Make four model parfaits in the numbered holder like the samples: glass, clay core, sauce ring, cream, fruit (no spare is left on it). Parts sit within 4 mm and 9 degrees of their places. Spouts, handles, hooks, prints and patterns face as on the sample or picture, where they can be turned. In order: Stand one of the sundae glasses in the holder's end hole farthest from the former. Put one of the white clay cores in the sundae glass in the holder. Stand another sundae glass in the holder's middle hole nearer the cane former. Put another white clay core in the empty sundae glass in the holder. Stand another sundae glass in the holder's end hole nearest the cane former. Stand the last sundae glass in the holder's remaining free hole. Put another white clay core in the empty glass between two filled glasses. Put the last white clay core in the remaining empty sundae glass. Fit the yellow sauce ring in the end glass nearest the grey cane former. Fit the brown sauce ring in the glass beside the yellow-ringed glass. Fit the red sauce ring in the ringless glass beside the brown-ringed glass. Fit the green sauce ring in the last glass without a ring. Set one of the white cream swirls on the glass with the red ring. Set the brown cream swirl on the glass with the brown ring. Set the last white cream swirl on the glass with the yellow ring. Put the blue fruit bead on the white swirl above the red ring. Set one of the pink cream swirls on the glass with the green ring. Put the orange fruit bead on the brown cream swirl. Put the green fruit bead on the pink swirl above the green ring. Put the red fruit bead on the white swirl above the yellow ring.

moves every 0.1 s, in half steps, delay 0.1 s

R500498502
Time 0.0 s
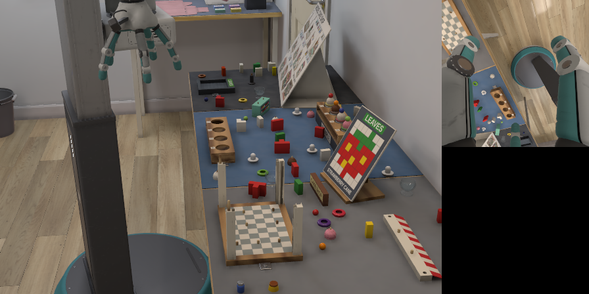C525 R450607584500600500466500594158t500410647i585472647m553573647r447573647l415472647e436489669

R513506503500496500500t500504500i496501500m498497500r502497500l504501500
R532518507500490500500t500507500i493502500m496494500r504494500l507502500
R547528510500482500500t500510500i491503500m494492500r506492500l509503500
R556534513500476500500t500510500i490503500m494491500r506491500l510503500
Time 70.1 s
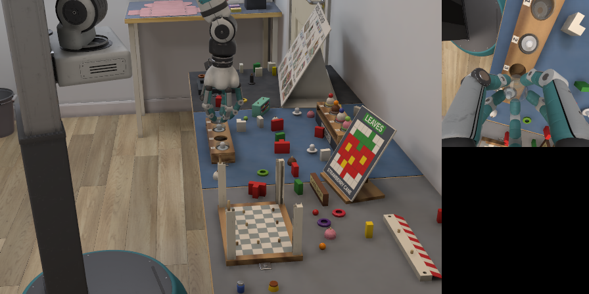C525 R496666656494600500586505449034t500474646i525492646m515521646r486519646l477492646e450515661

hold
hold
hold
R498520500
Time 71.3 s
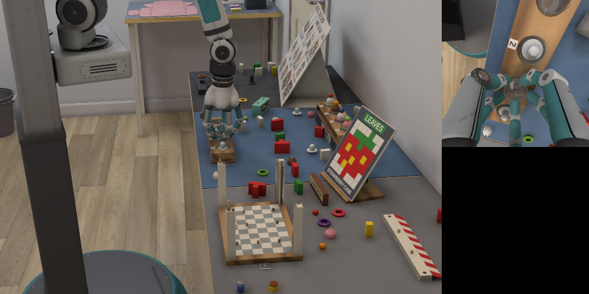C525 R496682657494600500586505449034t500474646i525492646m515520646r486519646l477492646e462524660

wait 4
R500500498
hold
hold
Rt501505499i492502497m495494497r504495498l507503497
R500498498t500502499i497501499m498498499r501498499l502501499
Rt500499500i501500500m500501500r500501500l499500500
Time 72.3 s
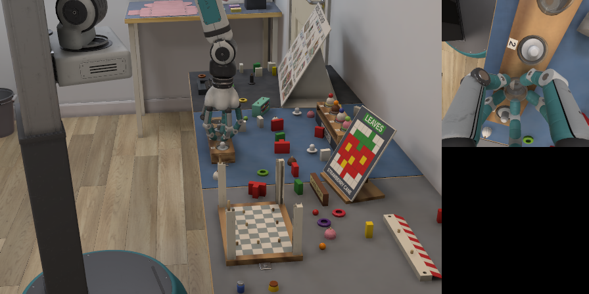C525 R496682657494600500586505449035t500474646i525491646m515520646r485519646l477492647e462524660

Rr500501500
R498498498t500499500m501501500r500501500
Ri501500500r500501500l499500500
Rt500497500i503499500m502502500r498503500l497499500
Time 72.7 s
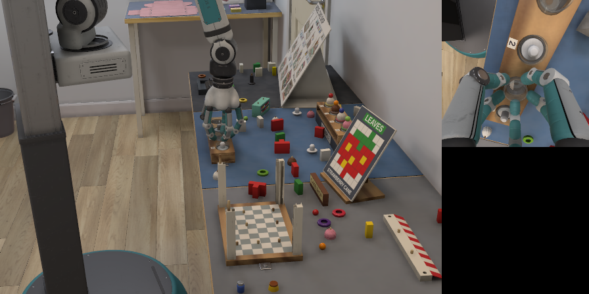C525 R496682657494600500586505449038t500472646i527491646m516522646r485520646l476492647e462524660

Rt500495500i505498500m503505500r496505500l493498500
Rr496505500
Ri503499500r497504500
R498496498t500501501i499501501m499500501r501499501l502501500
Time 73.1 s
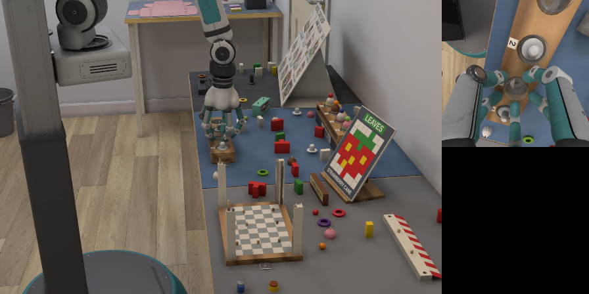C525 R496682656494600500586505449049t500467646i531489646m519526646r481526646l469490647e462524660

R500480498t500505501i495502501m497496501r503497501l505502500
R502460500500498500500t500508500i492503500r503497500
R523450495500494500500t500506500i494502500m497495500r504495500l505502500
R553452491500488500500t500506500i494502500m497495500r504495500l505502500
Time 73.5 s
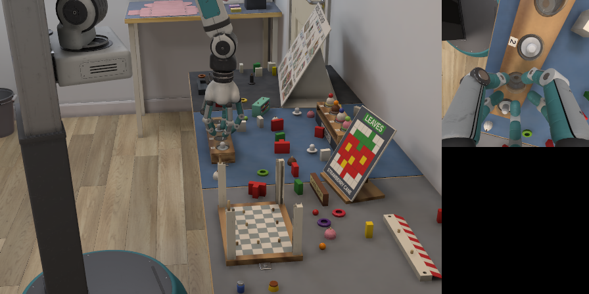C525 R498675656495600500587505451038t500474647i525492647m516522647r484522647l474492647e458520661

R579472487500480500500t500503499i496502498m497495498r503495498l505502498
R593496484500474498500t500501500i498501500m499499500r501499500l501500500
R599508483501472496500t500501500i499500500m499499500r501499500l501500500
R599508483501472496500
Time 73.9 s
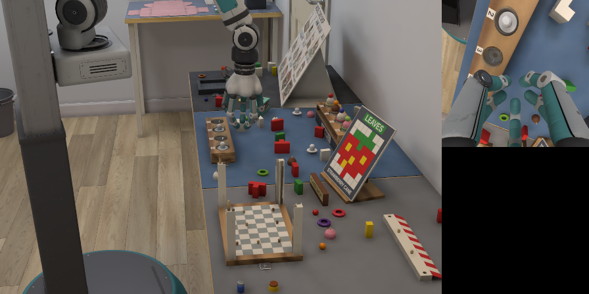C525 R517672653496600499594504467031t500476647i522493647m514519647r486519647l478493646e463525660

R596506481501470496500
R596506481501468494500
R597506483501470494500
R597506485501472496500
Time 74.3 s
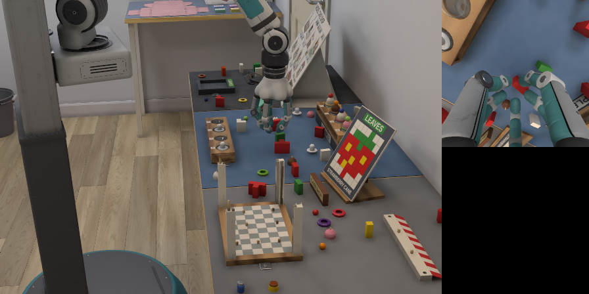C525 R538674649499600499599501489030t500477647i522493647m514518647r487518647l478493647e472535658

R595506484502474498500
R591506485502476498500
R573504488500480498500
R551502491500486498500
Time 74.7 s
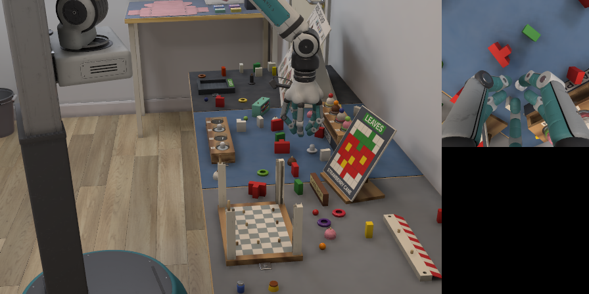C525 R558676646499600500600501507029t500477647i522493647m514518647r487518647l478493647e480548657

R526500497
R508500498
hold
hold
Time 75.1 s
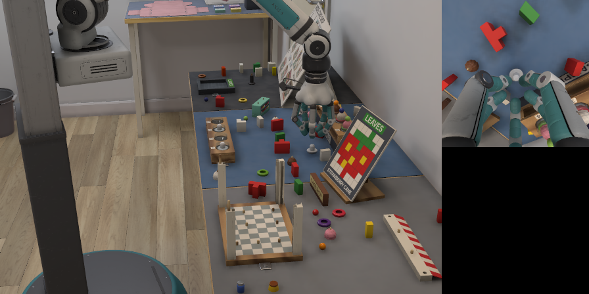C525 R561676646500600500600500510029t500477647i522493647m514518647r487518647l478493647e481551656

R498516500
R498536500
R496546499
R498542498
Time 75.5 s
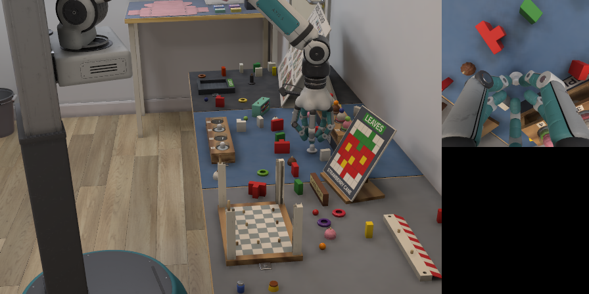C525 R561682646500600500600500510029t500477647i522493647m514518647r487518647l478493647e483555656

R498532500
R498518500
R498506500
hold
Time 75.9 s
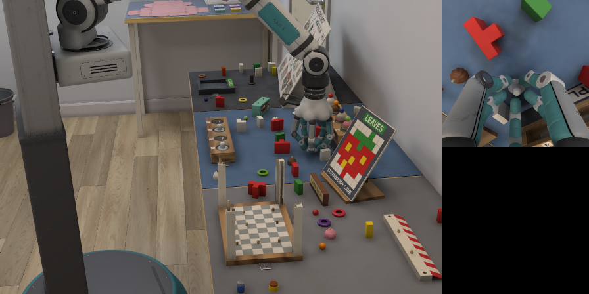C525 R561688646500600500600500510029t500477647i522493647m514518647r487518647l478493647e485558656

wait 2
R498498500t500502500i498501500m498498500r501498500l502501500
Rt500505500i495502500m497496500r503495500l505502500
Rt500505500i495502500m497495500
Rt500505500i495502500m496495500r504495500l505502500
Rt500505500i494502500m496495500r504495500l505502500
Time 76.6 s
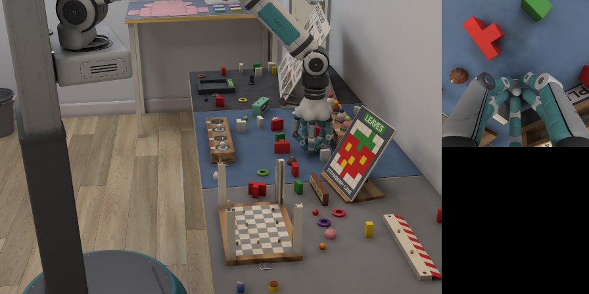C525 R561688646500600500600500510019t500482647i517494647m511514647r490514647l483494647e485558656

Rt500505500i494502500m496495500r504495500l505502500
Rt500505499i494502499m496495499r504495499l505502499
Rt500501499i498501499m499498499l506502499
Rt500502499i497501498m498497498r502498498l502500499
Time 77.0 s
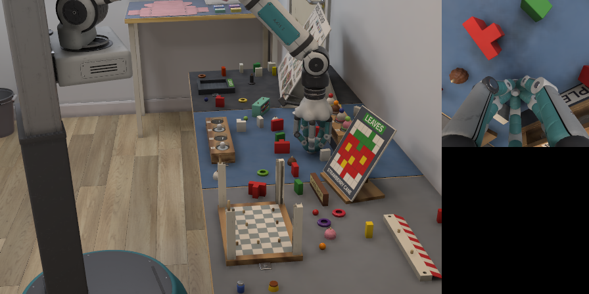C525 R561688646500600500600500510012t500486647i514496648m508511648r492511648l487496647e485558656

Rt500505498i493502496m495493496r505494496l505501497
Rt500509496i488504493m492490493r507490493l509503494
Rt500507497i489504495m494491495r506492495l508503496
Rt500507496i490503495
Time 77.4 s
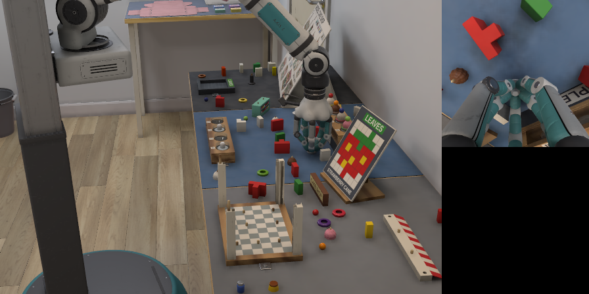C525 R561688646500600500600500510010t500486647i513496647m507511647r493510647l488496646e485558656

hold
hold
R498476500
R494452501
